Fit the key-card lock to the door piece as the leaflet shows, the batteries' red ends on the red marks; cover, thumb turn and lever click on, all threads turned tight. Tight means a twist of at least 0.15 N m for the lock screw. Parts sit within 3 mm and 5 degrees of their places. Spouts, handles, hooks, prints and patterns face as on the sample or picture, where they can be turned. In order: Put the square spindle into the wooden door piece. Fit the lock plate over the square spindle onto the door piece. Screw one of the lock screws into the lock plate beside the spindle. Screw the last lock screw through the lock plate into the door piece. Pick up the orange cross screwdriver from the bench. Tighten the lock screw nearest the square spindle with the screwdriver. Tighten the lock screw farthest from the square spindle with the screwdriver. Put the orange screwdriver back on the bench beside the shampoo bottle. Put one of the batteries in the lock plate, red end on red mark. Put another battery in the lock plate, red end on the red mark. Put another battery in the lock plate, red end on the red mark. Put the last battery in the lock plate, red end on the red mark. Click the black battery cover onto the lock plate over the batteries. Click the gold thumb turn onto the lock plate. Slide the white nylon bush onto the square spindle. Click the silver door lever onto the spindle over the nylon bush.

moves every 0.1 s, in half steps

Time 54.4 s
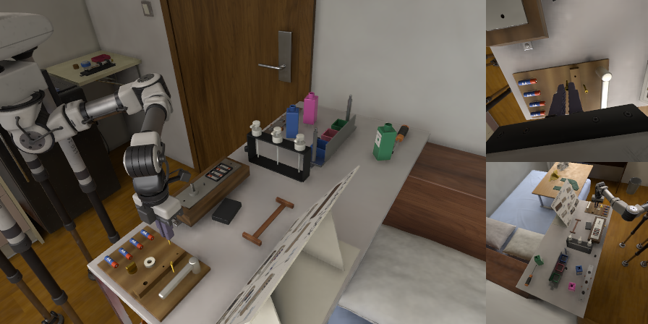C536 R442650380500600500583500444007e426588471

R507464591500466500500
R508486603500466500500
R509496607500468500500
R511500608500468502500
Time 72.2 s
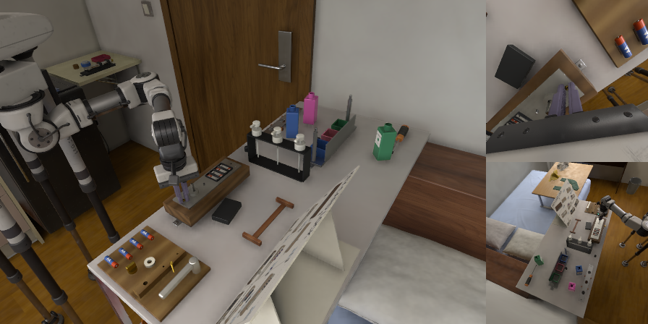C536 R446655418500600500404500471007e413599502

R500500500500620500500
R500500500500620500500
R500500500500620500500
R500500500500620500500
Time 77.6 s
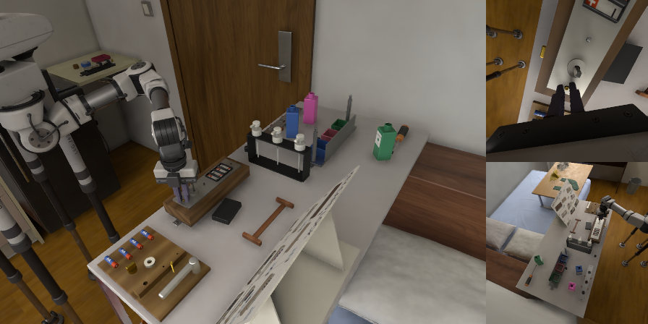C536 R446655418500600500600500494011e412590502

R500500500500558500500
R500500500500592500500
R500500500500612500500
R500500500500618500500
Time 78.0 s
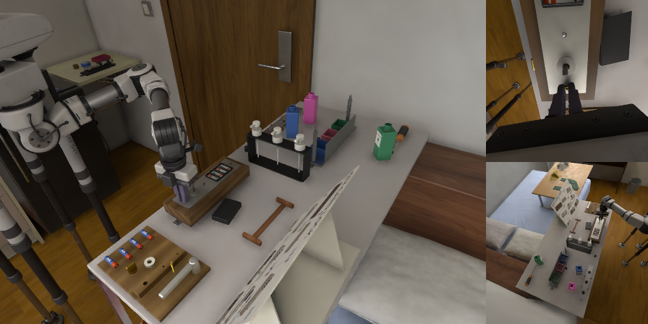C536 R446655418500600500583500444007e412592502

R502500500500620500500e502522504
R502500500500620500500
R502500500500620500500
R502500500500620500500
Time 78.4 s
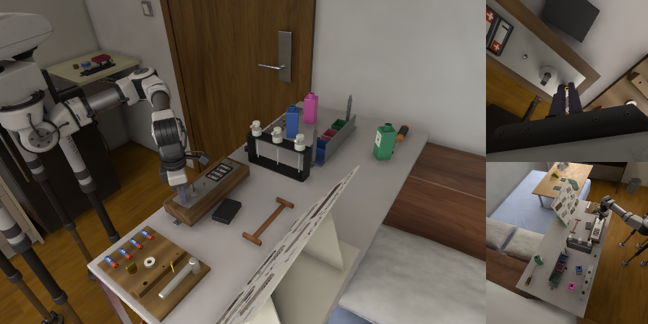C536 R446655418499600500516500401007e413596502

R502500500500620500500
R502500500500620500500e502518500
R502500500500620500500
R502500500500620500500
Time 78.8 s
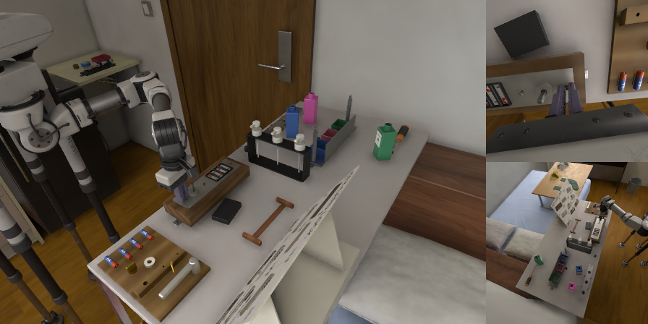C536 R446655418499600500438500421007e413599502

R502500500500618500500
R502500500500618500500
R500500500500620500500
R500500500500620500500e502516498
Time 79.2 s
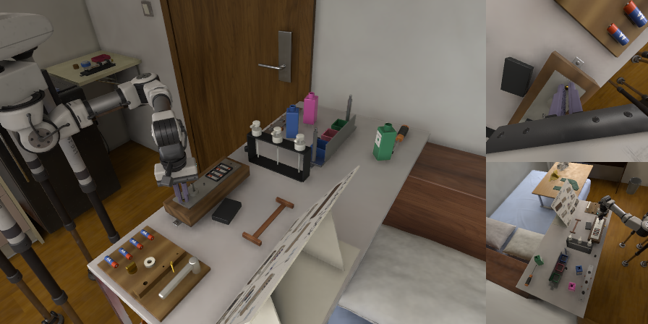C536 R446655418500600500400500492007e413600502

R500500500500620500500
R500500500500620500500
R500500500500620500500
R500500500500620500500
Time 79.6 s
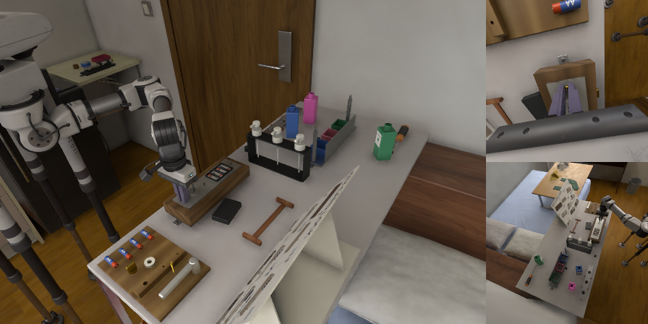C536 R446655418500600500426500567007e413602502

R500500500500620500500e500510500
R500500500500620500500
R500500500500620500500
R500500500500620500500
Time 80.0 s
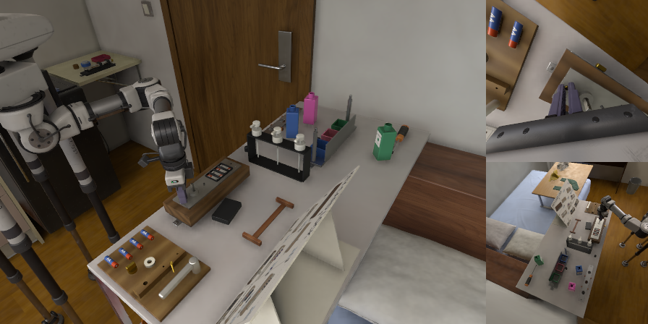C536 R446655418500600500499500600007e413604502

R500500500502620500500
R500500500502620500500e502510498
R500500500502608500500
R500500500500586500500
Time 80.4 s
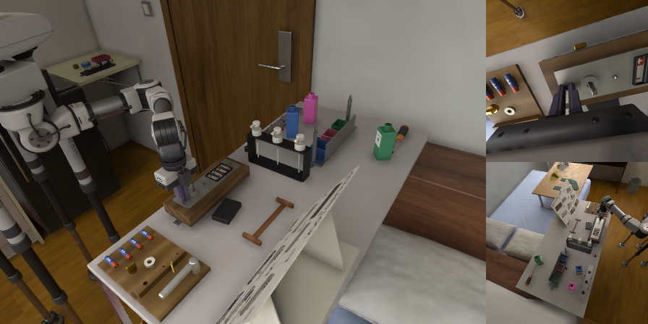C536 R446655418500600500571500570007e414606502

R500500500500556500500
R500500500500526500500
hold
hold
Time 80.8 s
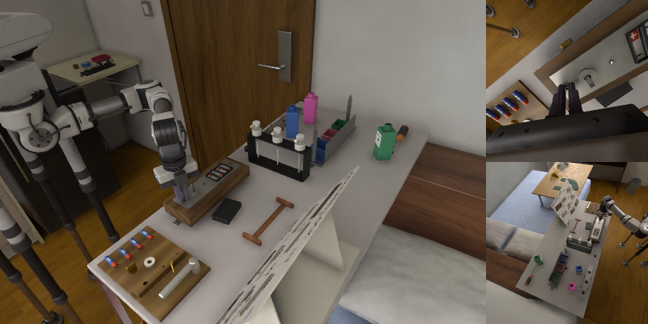C536 R446655418500600500586500550007e414606502

R500500500500500500510
R500500500500500500507
hold
hold
R500500500500496500500
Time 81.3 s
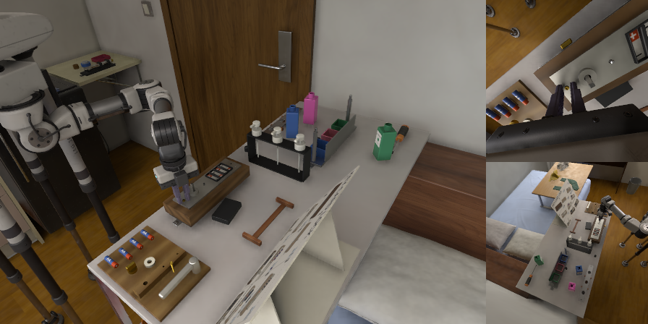C536 R446655418500600500586500550014e414606502

R500500500500476500500
R500500500500452500500
R500500500500420500500
R500500500500396500500
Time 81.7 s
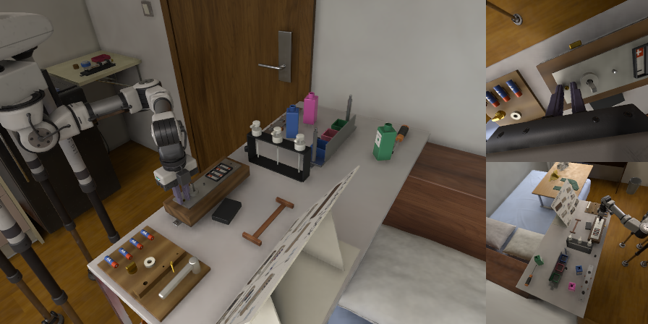C536 R446655418500600500567500574014e414605502

R500500500500384500500
R500500500500382500500e500498500
R500498500500380500500
R500498500498380500500
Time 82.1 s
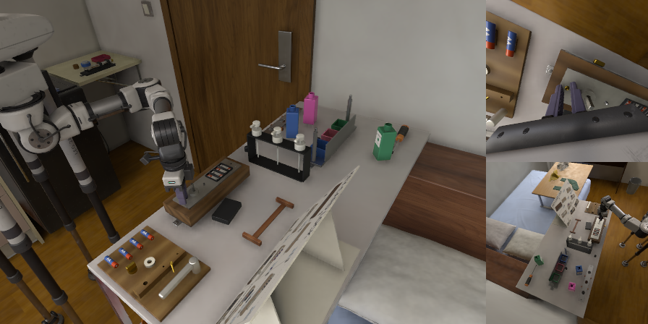C536 R446655418500600500493500600014e414604502

R502498500498380500500
R500502500500380500500
R500500500500380500500e500494500
R500500500500380500500
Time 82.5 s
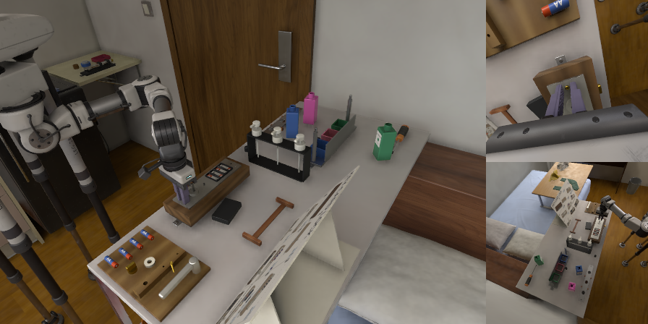C536 R446655418500600500422500563014e413602502

R500500500500380500500
R500502500500380500500
R500500500500382500500
R500500500500382500500e500496500
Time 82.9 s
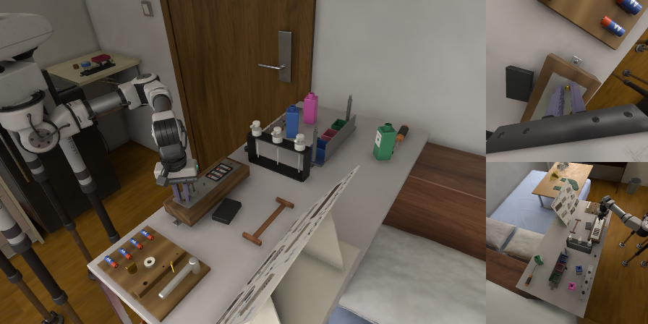C536 R446655418499600500401500486014e413600502

R500498500498380500500
R500500500498380498500
R500500500500380498500
R500500500500380500500
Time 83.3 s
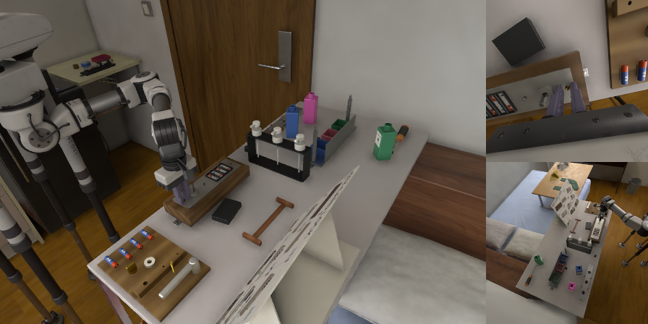C536 R446655418500600500443500418014e413598503

R500500500500380500500
R500500500500380500500
R498500500500380500500e500492498
R500500500500380500500
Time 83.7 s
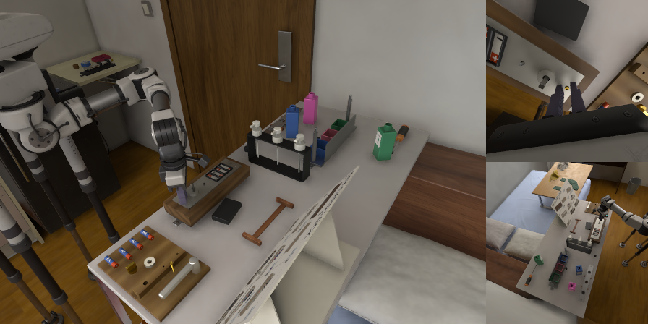C536 R446655418500600500522500402014e413596502

R500500500500382500500
R500500500500382500500
R500500498498380500500
R500500500500384500486
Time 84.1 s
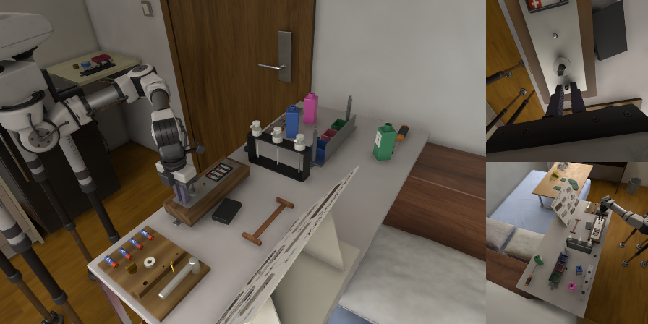C536 R446655418500600500586500449014e412593502

R500500500500402500500
R500500500500432500500
R502500500500482500500
R500500500500532500500
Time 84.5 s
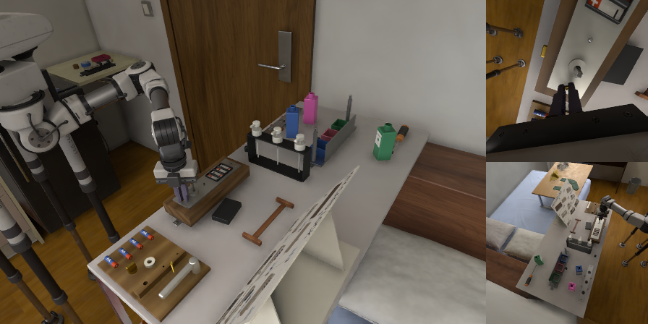C536 R446655418499600500600501495007e412590502

R500500500500578500500e502518502
R500500500500606500500
R502500500500618500500
R502500500500620500500
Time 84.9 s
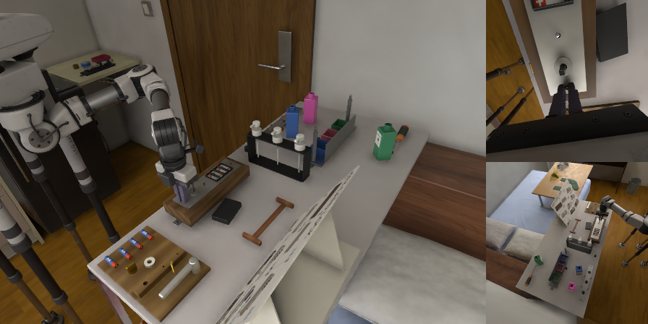C536 R446655418500600500577500436007e412593502

R502500500500620500500
R502500500500620500500e502518502
R502500500500620500500
R502500500500620500500
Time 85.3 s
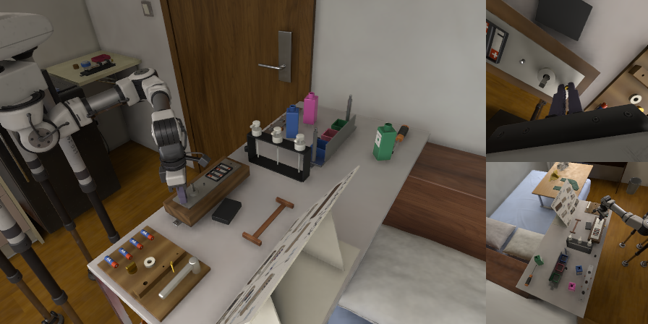C536 R446655418499600500505500400007e413596502

R502500500500620500500
R502500500500618500500e502518500
R502500500500618500500
R502500500500620500500
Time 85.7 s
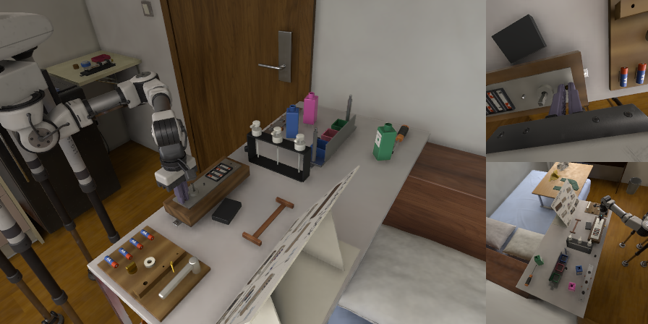C536 R446655418499600500431500428007e413599502

R502500500500620500500
R500500500500620500500
R500500500500620500500
R500500500500620500500e500514502
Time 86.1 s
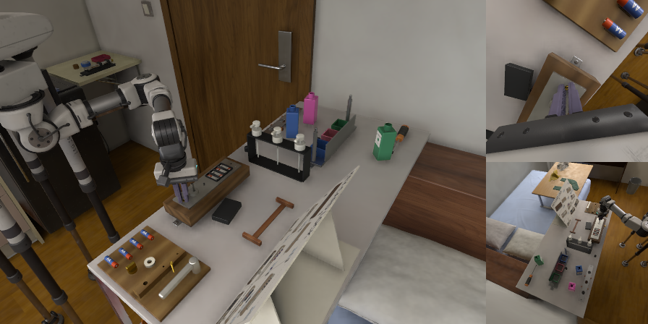C536 R446655418500600500400500491007e413601502

R500500500500620500500
R500500500500622500500
R500500500500622500500
R500500500500620500500
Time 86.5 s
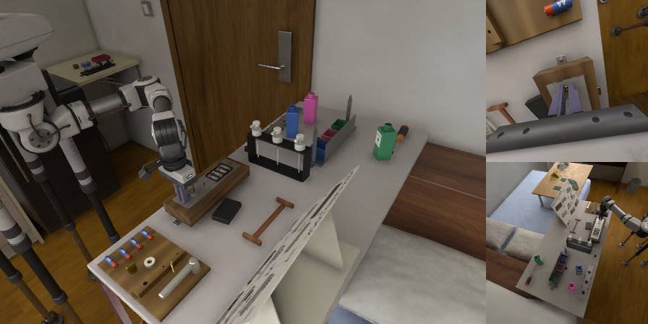C536 R446655418500600500433500575008e413603502

R500500500500620500500
R500500500500618500500e502510496
R500500500502598500500
R500500500502574500500
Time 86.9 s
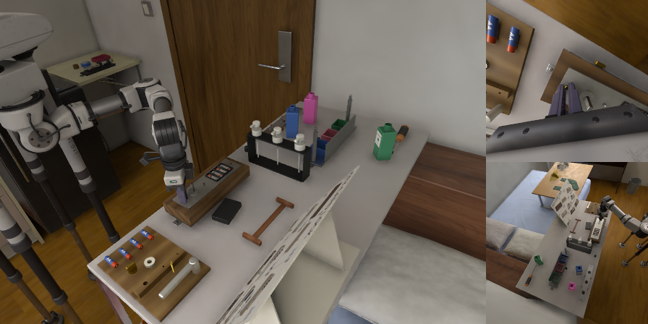C536 R446655418500600500504500600007e414604502

R500500500500540500500
R500500500500516500500
hold
hold
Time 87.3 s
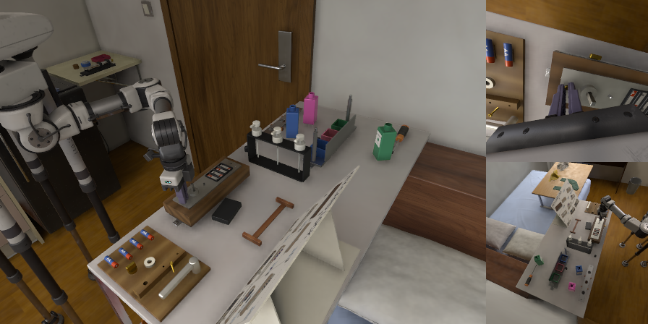C536 R446655418500600500522500598007e414604502

R500500500500500500510
R500500500500500500507
hold
hold
hold
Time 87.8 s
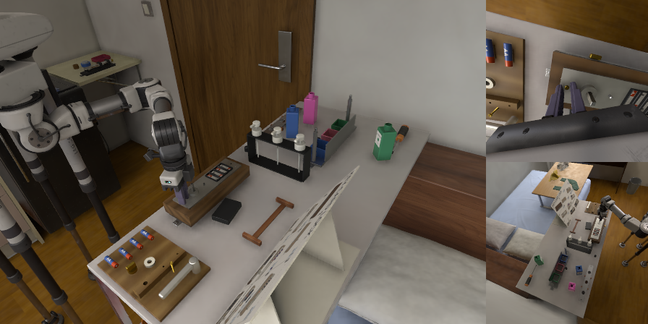C536 R446655418500600500522500598014e414604502

hold
R500492496500490500500
R499478490500474500500
R499472472500450500508
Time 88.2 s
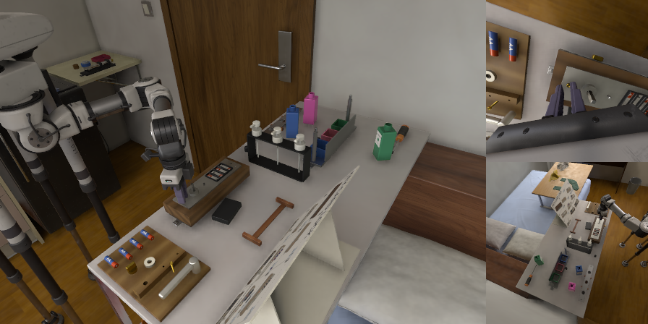C536 R446652417500600500511500599014e414603501

R501482452500426500500
R500496436500412500500
R499500432500406500500e531492447
R499500432500404500500e530494445
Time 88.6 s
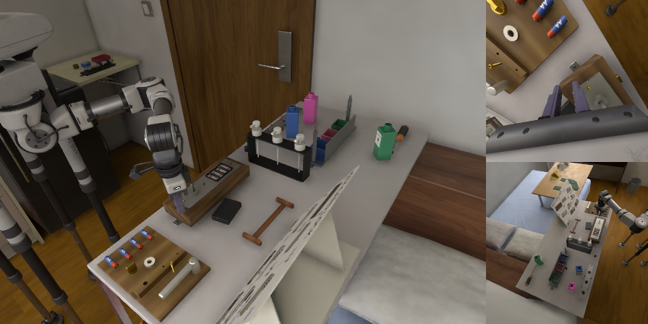C536 R446651404500600500452499588022e420600492

R499500432498404500500e528494443
R501500430498404498500e526490440
R499500430500404498500
R499500432500404500500
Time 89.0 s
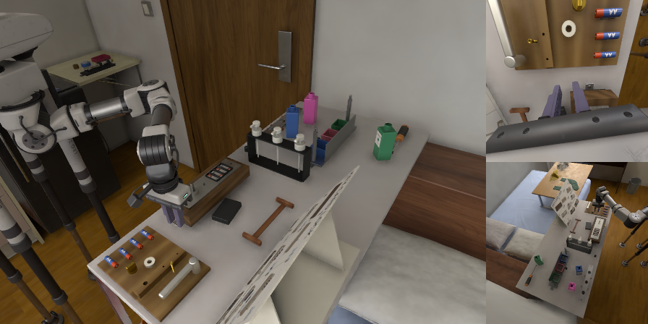C536 R445651391500600501408500540022e425598480

R499500432498404500500
R501500432498404500500
R499500430498404500500
R499500432500404500500
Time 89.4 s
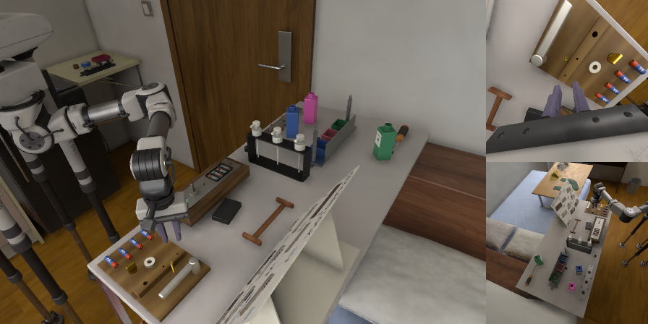C536 R445651377500600500403500475022e428596467

R499500434500404498500
R500508444500416498500
R500522462498434500500
R502526480498458500500
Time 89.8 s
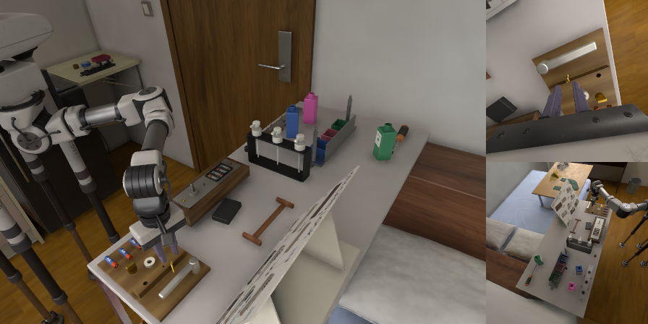C536 R445653367500600500426500433022e430594456

R501516494
hold
R500500500500500500500
R500500500
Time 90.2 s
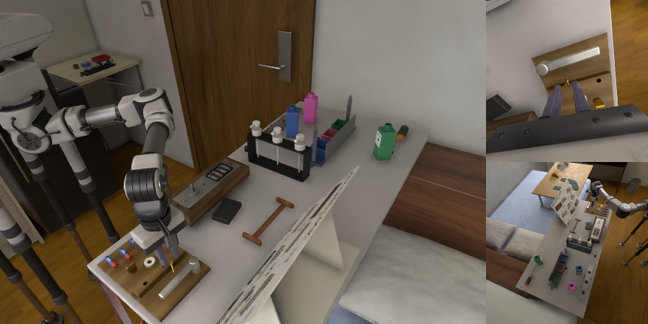C536 R445655367500600500432500426022e430595456

hold
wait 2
R500510500
R500518500
R500524500
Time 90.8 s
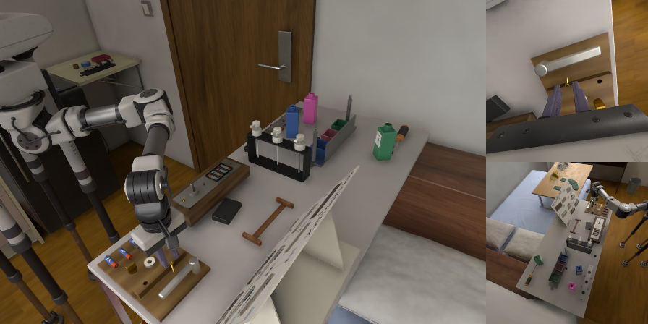C536 R445657367500600500432500426022e430596456

R500520500
R500512500
hold
hold
R500500500500500500478
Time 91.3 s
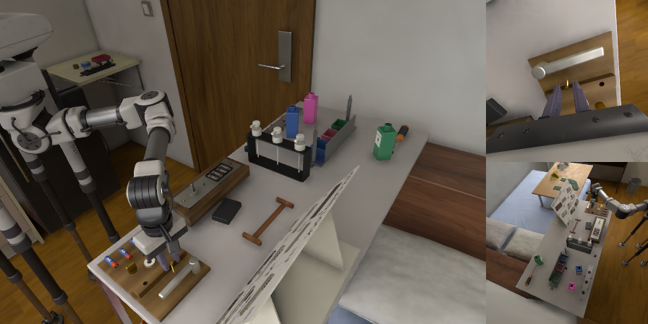C536 R445659367500600500432500426022e430597456

hold
R500502500
hold
hold
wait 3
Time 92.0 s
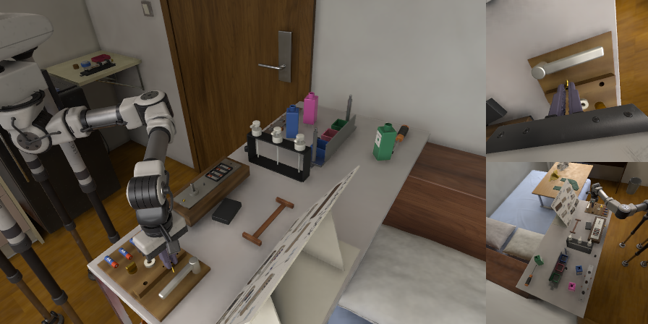C536 R445659367500600500432500426007e430597456

R502474502500492500500e500496498
R503446506500482500500e498478504
R510420523500462500500e494462518
R516416544500446500500e488450535
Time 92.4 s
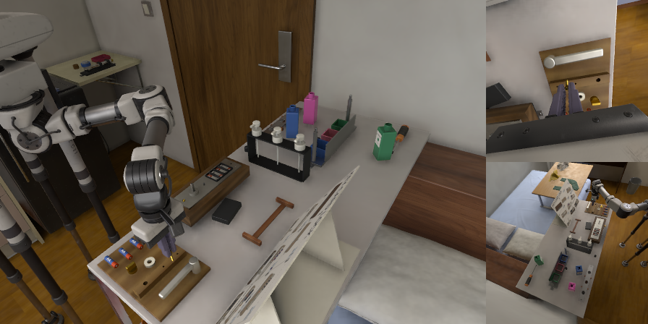C536 R446648369500600500446500416007e430594457

R524432565500430500500e484456555
R528456579500420500500e481466566
R533480596500416500500e480484576
R538494606500416500500e476490582
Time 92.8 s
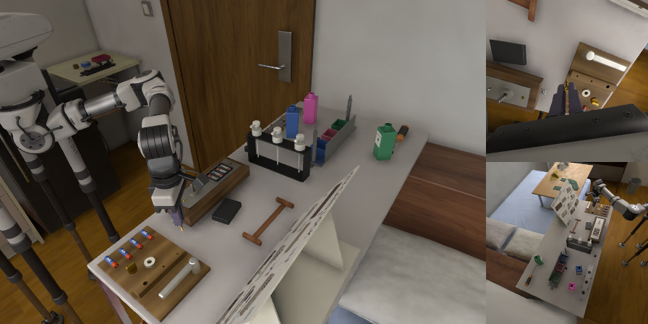C536 R452640386501600500498500400007e426587470

R539500612500416500500e469488585
R539500612500414502500e466484579
R539500612500414500500e464488575
R541500613500416500500
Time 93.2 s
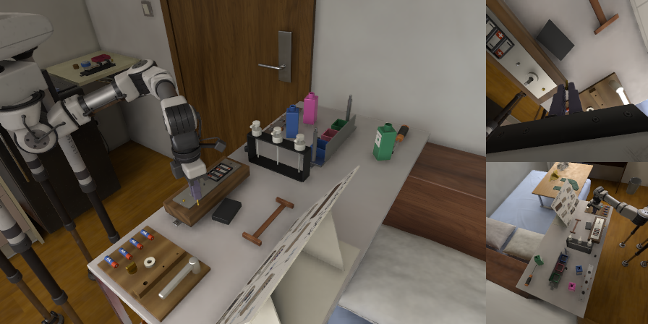C536 R460640408500600500554500416007e420585487

R541500613502416500500
R539500612502416500500
R539500612500416500500
R539500612500416500500
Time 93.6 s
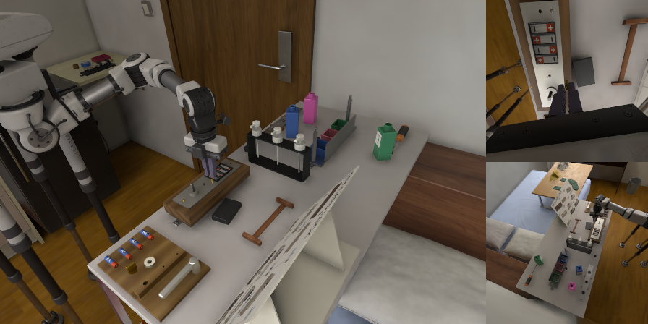C536 R469640431500600500592500460007e412582499

R541500613500416500500
R539500612502416500500
R539502610502416500500
R536508602500420500500
